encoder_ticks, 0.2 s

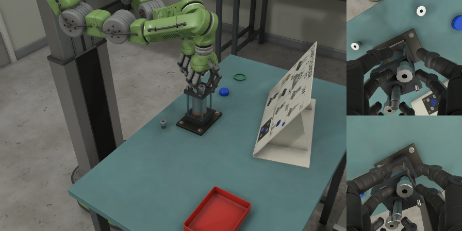R joints -16 27 47 31 131 133 -96, 616 -44 190, 0 0 -100, -46 -89 0, 32, tips 18 -24 147, 18 24 146, -18 25 146, -18 -26 147. L joints -21 4 56 56 111 157 15, 521 35 190, 0 1 -100, 46 89 0, 32, tips 19 24 146, 18 -23 146, -18 -25 146, -18 26 146. Torso joints 832. Base. Camera 1219 -993 935, -49 62 -61, 81 59 -5
1866,2360,2584,2396,3544,3556,961,32,18,-24,147,18,24,146,-18,25,146,-18,-26,147,1814,2099,2688,2682,3315,3839,2215,32,19,24,146,18,-23,146,-18,-25,146,-18,26,146,832,0,0,2048

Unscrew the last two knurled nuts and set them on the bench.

1872,2345,2561,2460,3512,3602,1242,34,18,-25,147,18,25,146,-18,25,146,-18,-26,147,1825,2086,2741,2619,3372,3775,1942,34,19,26,146,18,-25,146,-18,-24,146,-18,27,146,832,0,0,2048
